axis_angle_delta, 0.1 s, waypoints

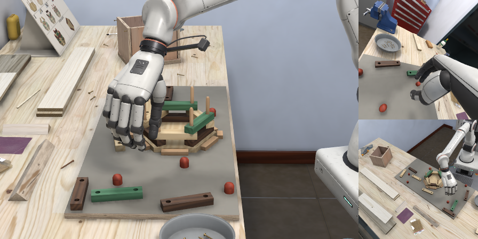R 664 5 122, -1 0 -100, 65 76 0, 40, tips 21 36 177, 29 97 178, 5 97 178, -17 98 173, -39 101 155. Base. Camera 829 1246 736, -18 -89 -42, -98 20 -1

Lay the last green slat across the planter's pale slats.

position: 3.9 3.8 -1.9; rotation: 0.01 -0.01 1.00 20.7; gripper: 3.9; thumb: 0.0 0.1 0.0; index: 0.1 -0.1 0.0; middle: 0.0 -0.1 -0.1; little: 0.0 0.0 0.0
base: 0.0 0.1 0.0
